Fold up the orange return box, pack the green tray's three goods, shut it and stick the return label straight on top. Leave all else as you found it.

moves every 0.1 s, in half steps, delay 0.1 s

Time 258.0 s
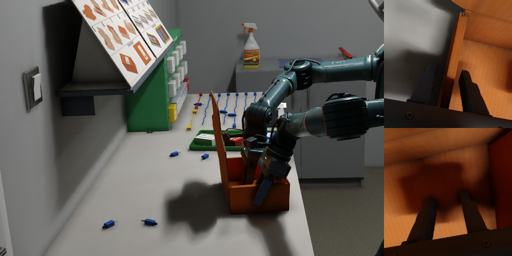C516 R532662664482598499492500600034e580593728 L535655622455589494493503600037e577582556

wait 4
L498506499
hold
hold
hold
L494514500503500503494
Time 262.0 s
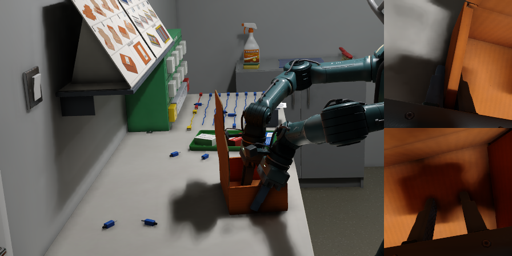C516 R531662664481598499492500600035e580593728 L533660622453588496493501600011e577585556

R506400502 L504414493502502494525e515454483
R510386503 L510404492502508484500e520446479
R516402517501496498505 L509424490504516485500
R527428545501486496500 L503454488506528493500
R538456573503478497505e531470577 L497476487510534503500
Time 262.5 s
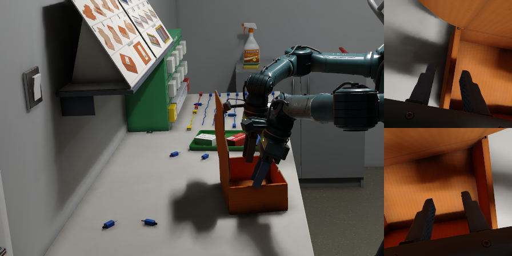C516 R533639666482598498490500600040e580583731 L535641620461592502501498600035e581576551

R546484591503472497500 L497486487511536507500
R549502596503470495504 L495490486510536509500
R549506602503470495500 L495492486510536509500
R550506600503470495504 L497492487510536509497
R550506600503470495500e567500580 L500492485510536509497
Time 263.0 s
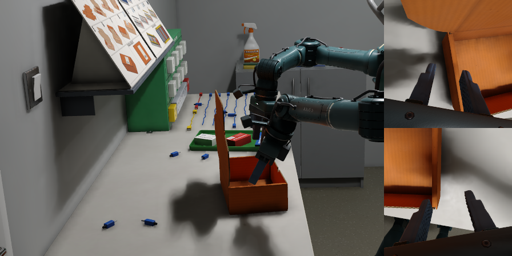C516 R545635691485599497466498594051e591580754 L534637617459588523534491594035e591578539

R550506600504470493505e573502576 L499492487510536509500
R550504600506470493500e575506568 L497492487510536509500
R550506598505470495504e580508563 L499492487510536509500
R548504598503470495500 L500492485510536509500
R550504600503470495504 L500492485509536511500
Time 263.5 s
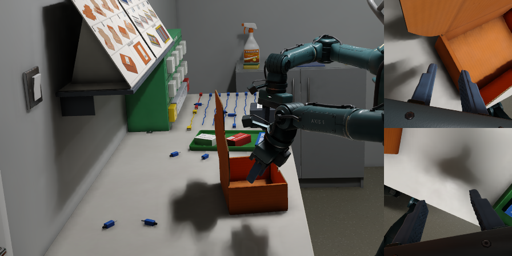C516 R558636717490599497441497581061e611581774 L534635614463582544562487577032e601582532

R550504600504470493500 L500490485509536511500
R550504600503470495505 L500492485510536509500
R550504600503470495500 L500490484510538509500
R549504602505470495504 L502492484510538509497
R548504600505470495500 L502490486509536511500
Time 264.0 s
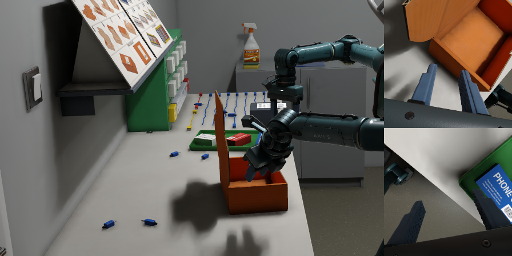C516 R571637743496600497422498562073e634584785 L534632610474574562585487552031e606585528

R549504602505468495504 L502490486509536511500
R548504600503468495500 L502490484510536509500
R539504579503476495500 L502492484510538509500e491504504
R519502538 L502492484509536511500e486502507
R504500509 L502492484509536511500e485502508
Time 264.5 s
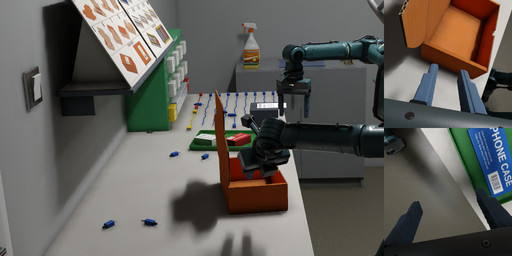C516 R582638766500600500409500542078e653587788 L535629606490566574597491521029e606588528

L503490482510536509500
L505488483510536509500
L505490483509536511500
L504494486508530508500
hold
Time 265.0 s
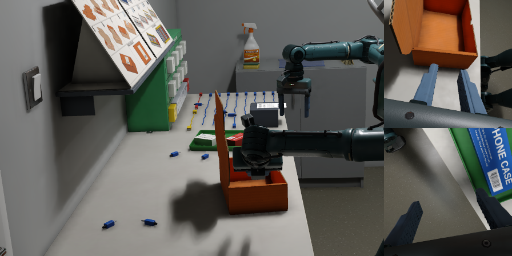C516 R582638767500600500409500542078e654587788 L536627602508560580600499491029e602589531

L501500498
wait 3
L500500500
R502498501 L502498501
hold
R500498500
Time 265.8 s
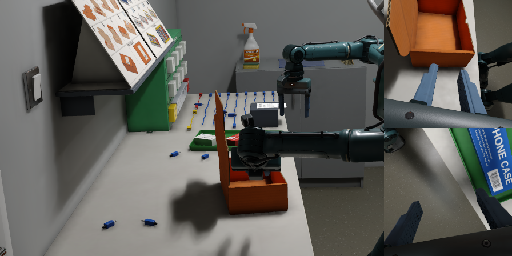C516 R582638767500600500409500542078e654587788 L536626601512559580599500485029e600589532

hold
hold
B500498503
R500500500500498500500 B500493509
R500500500 B501485518
B501477527
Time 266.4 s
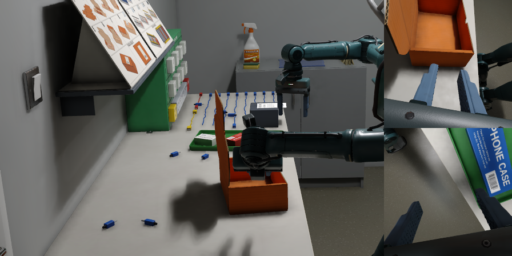C516 R580637767500600500408500539078e653587789 L537626600511559580599501486029e602589532

B502471535
B502468540
B503467541
B502467540
B502471535
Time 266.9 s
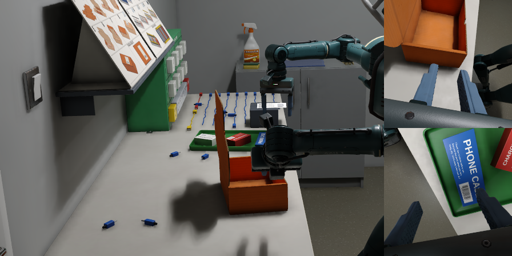C516 R568637770500600500404500528078e636587801 L544626600501559581600501498029e617589540

B501476529
L501500498 B501483521
B501491511
hold
hold
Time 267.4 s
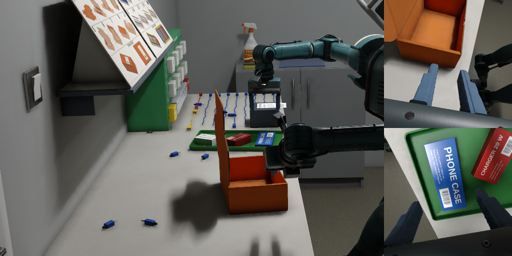C516 R557637773500600500402500519078e622587809 L550626600493559581600501508029e628589548

hold
hold
hold
hold
R500506500
R501534498
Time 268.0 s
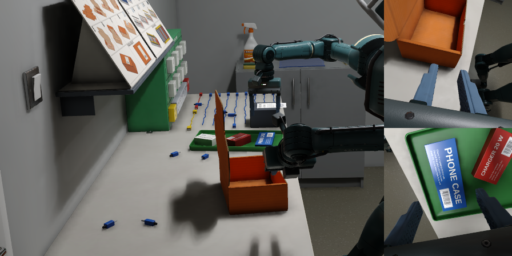C516 R557637772500600500402500519078e623587809 L549626600494559581600501507029e628589547

R499566496
R499586496500502500500
R499584496
R499574496
R499560498500500500496
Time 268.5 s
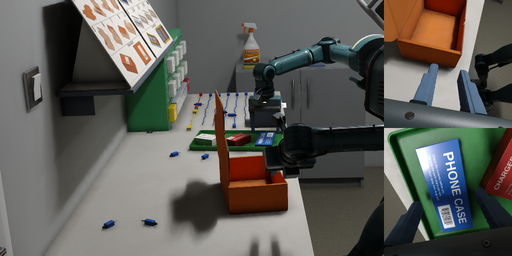C516 R557655772500600500402500520078e621588809 L549626600494559581600501507029e628589547

R498536499
R498512501
hold
R498498499
R498498499499500502497
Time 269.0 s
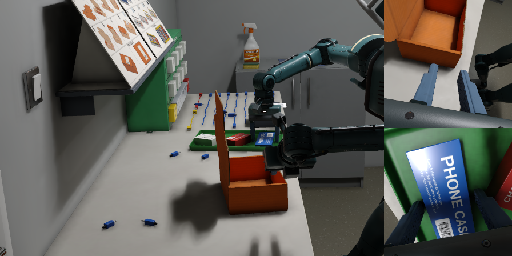C516 R557661772500600501402500520074e620589808 L550626600494559581600501507029e628589547

hold
R500500500500500500497
hold
R500500500500500500497
hold
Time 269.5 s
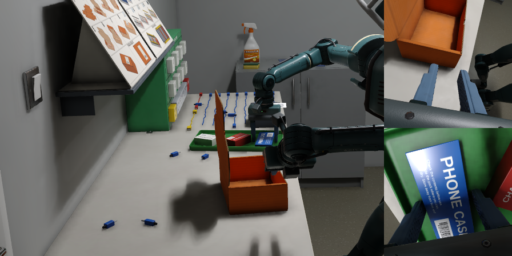C516 R556661771500600500402500520065e620589808 L549626600494559581600501507029e628589547

R500500500500500500497
hold
R500500500500500500497
hold
R500500500500500500497
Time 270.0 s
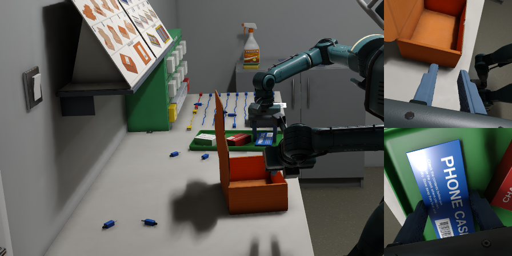C516 R556661771500600500402500520059e620589808 L550626600494559581600501507029e628589547

hold
R500500500500500500497
hold
R500500500500500500497
R500500500500500500497
R500500500500500500497
R500500500500500500497
R500500500500500500497
R500494500500500500497
R501464498500500500497
R500430494500500500497
R497412472500498500497
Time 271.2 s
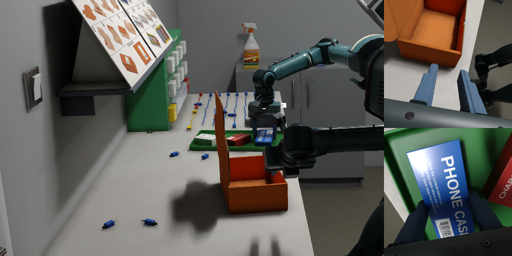C516 R556657771500600500402500520057e620589809 L549626600494559581600500507029e628589547

R491414448500496500497
R488432422501494498497
R484450407501492498497e430484475 Le501500498
R483472396500492500497
R479488395500494500497
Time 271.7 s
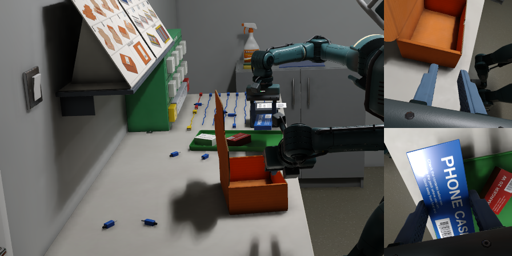C516 R554640756500600500401500516057e611586805 L550626600494559581600501507029e628589547

R479500393498494499497
R478500390498492499497
R480500391500492500497
R480500391500492500497e422490429
R479500393499494502497
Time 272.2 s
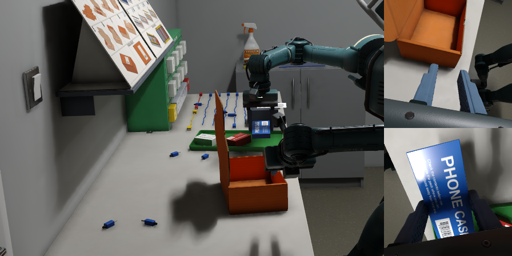C516 R549638725500600501400500509057e589585792 L549626600494559581600501507029e628589547

R477498392499494502497
R480500391498494499497
R480500391498492499497
R479500393500492500500
R479500393499494502497e460494404
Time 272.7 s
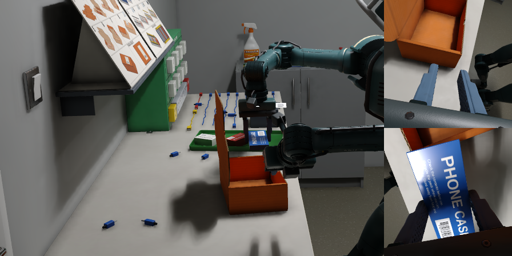C516 R543638697500600500400500503057e572584769 L549626600494559581600501507029e628590547

R479500393499494502497e466494397
R477498392498492501497e472496395
R478500390498492499497e480500391
R478500390500494500497
R479500393499494502500
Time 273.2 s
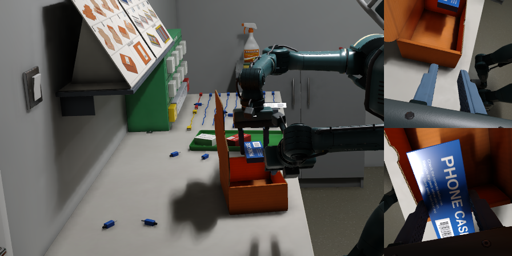C516 R538638669501600500400501497057e564583742 L549626600494559581600501507029e628589547

R482500400498494501500
R488500437
R494500476499498502497
R496498501499500502497
R498498501499500502497
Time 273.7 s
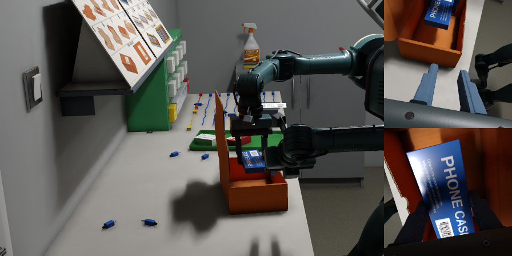C516 R535638652500600500400500494057e564584721 L549626600494559581600501507029e628589547

R500506500500500500497
R498540499500500500497
R498578501500500500497
R498596501500500500497e501546496
R498592501500500500497e503538497
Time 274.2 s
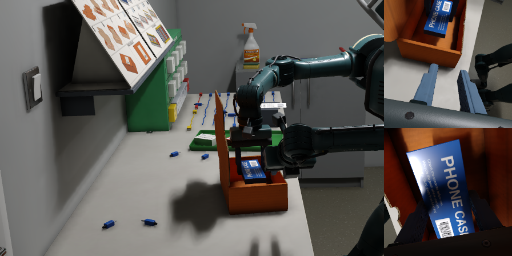C516 R535646652500600500400500494057e564588721 L550626600494559581600501507029e628589547

R498570499500500500497
R500544500500500500497
R500518500
R500506500500500500514
hold
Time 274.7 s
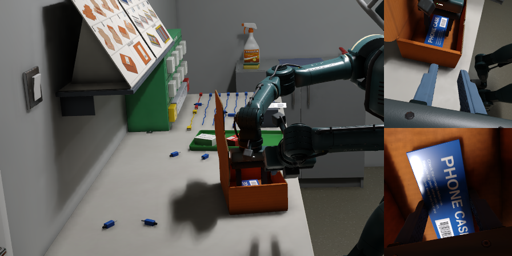C516 R534661652500600500400500494057e565595720 L550626600494559581600501507029e628589547

hold
hold
hold
hold
R499452502
R499406502
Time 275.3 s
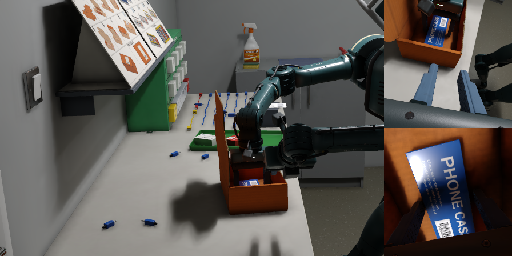C516 R534662652500600500400500494071e565596720 L549626600494559581600501507029e628589547

R501382504
R500392515500502500500
R499426551500510500500e496456555
R498464591500518500500e494476590
R498492613501522498500e501492612
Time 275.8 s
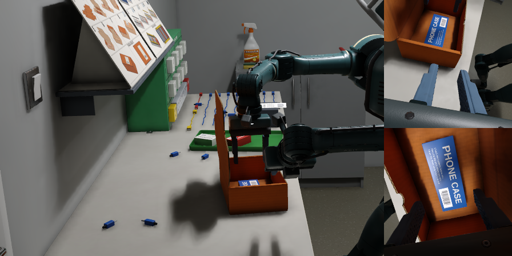C516 R534637656499600500400499496071e564583726 L550626600494559581600501507029e628589547

R500500616501522498500e509498612
R500502616500522500500e516502610
R500500616500522500500e523502606
R499502618501522498500e531500601
R497502617501522498500
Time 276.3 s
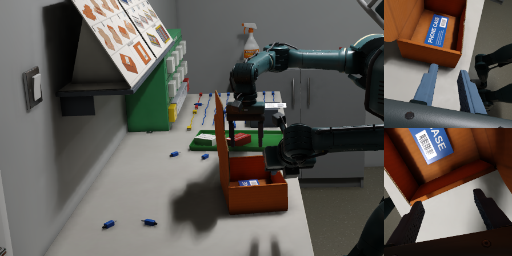C516 R534636686499600499401499516071e566583754 L549626600494559581600501507029e628589547

R498502615501522498500
R498502613502522501500
R498502615502522501500
R496500615500522500500e551500572
R495502617501522498500e556498569
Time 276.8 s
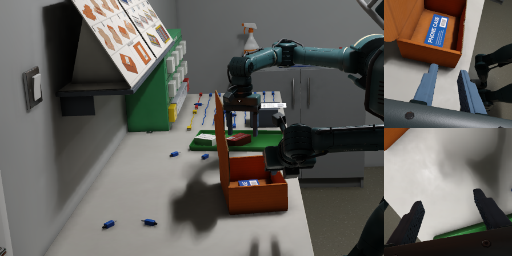C516 R533637716499600500406500535071e577584778 L549626600494559581600501507029e628589547

R496502615501522498503e553498558
R496502615502522501500
R496502615502524501500
R496512615500524500500
R497530611500524500500
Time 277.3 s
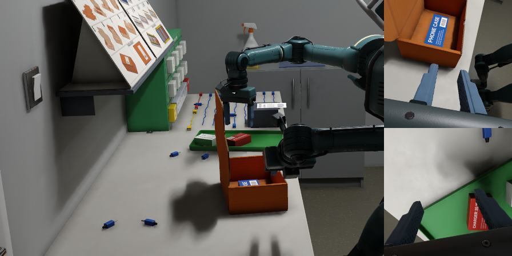C516 R532637746500600500416500554074e591584793 L549626600494559581600500507029e628590547

R498552599500522500500
R498562584500520500500
R498544553502512501500
R499518520
hold
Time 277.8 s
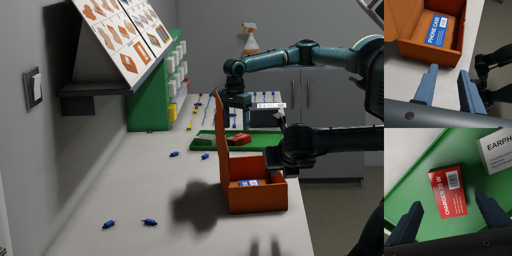C516 R531649770500600500427500568074e600588800 L549626600494559581600501507029e628590547

hold
R502526501500502500500
R503552503500504500500e498506499
R503560503
R501544502
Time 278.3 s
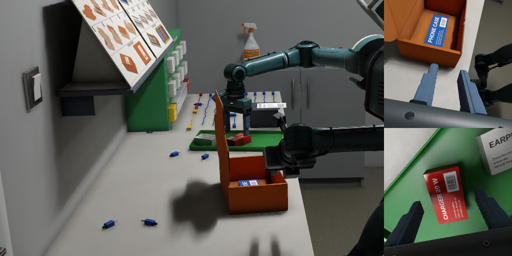C516 R532654770500600500428500569074e600589800 L550626600494559581600501507029e628589547

R502526501
hold
hold
R500500500500500500497
R500500500500500500497
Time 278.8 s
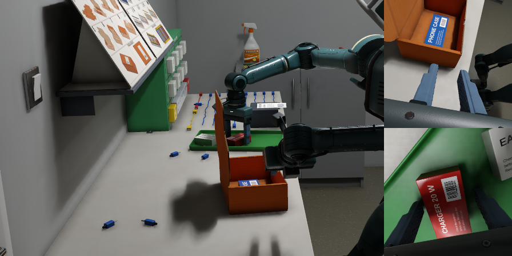C516 R532660771500600500428499569074e600591800 L550626600494559581600501507029e628589547

R500500500500500500497
hold
R500500500500500500497
hold
R500500500500500500497
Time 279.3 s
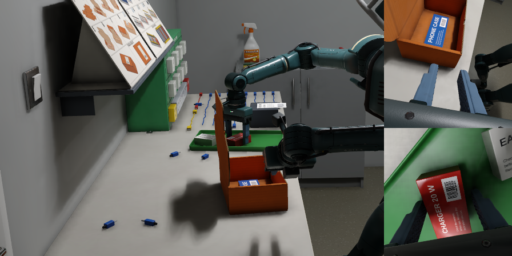C516 R532660771500600500428499569065e600591800 L550626600494559581600501507029e628589547

hold
R500500500500500500497
hold
R500500500500500500497
hold
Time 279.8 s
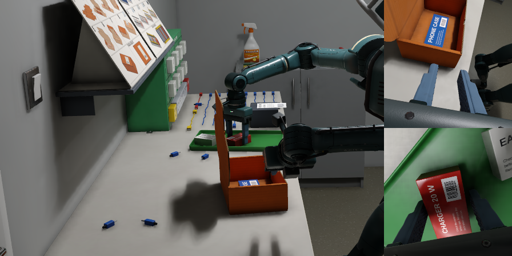C516 R532660771500600500428499569059e600591800 L549626600494559581600501507029e628589547

R500500500500500500497
hold
R500500500498500499497
hold
R500500500500500500497
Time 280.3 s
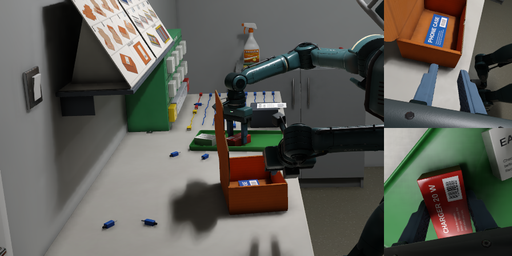C516 R532660771500600500428500569050e600591800 L550626600494559581600501507029e628589547

hold
R500500500500500500497
R500500500500500500497
R500500500500500500497
R500500500500500500497
R500500500500500500497
R500492500500500500497
R499460498500500500497
R498424491500502500497
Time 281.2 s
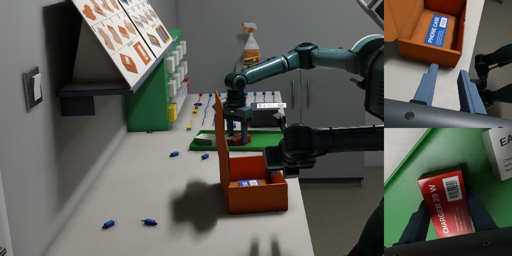C516 R532660771500600500428500569049e600591800 L549626600494559581600501507029e628589547

R501406467502508501497
R502412440502514501497
R501432413500518500497
R501454397499520498497e458482470
R504476387501520498497e450482462
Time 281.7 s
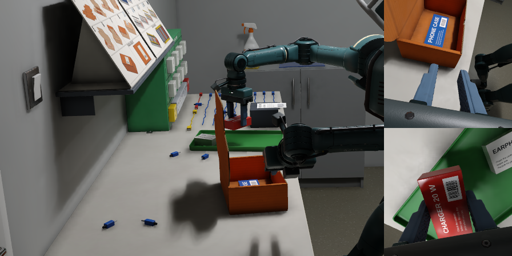C516 R532640759499600500434499575049e597586798 L550626600494559581600501507029e628589547

R503490383500518500497
R503500383500518500497
R503500383498518499497
R503500383500518500497
R503500383500518500497e445494429
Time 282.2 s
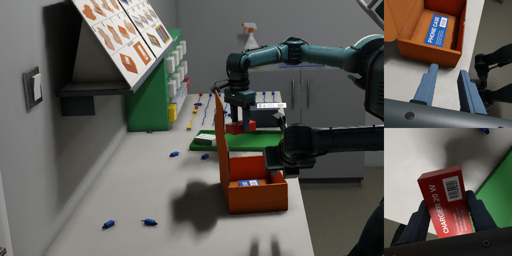C516 R533637732500600501446500584049e583584785 L549626600494559581600500507029e628589547

R502500385500520500497e448492424
R503500383498520501497e453494421
R503502383498518499497e457496414
R501500382498518499497
R500498384500518500497
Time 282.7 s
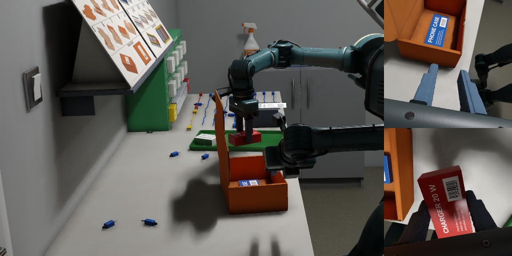C516 R534637702500600500462500592049e570582764 L549626600494559581600501507029e628589547

R503498383499518502497
R503500381499518502500
R503500381500518500500e489494389
R503498383500518500497
R501498382498518501497
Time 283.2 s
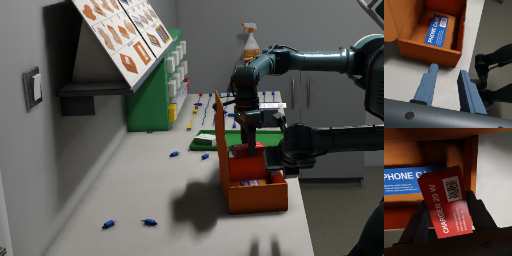C516 R534637671500600501477500597049e563582737 L549626600494559581600501507029e628589547

R500500384498518501497
R503500391499518502497
R502500430500512500497
R501500473
R496500501498500499497
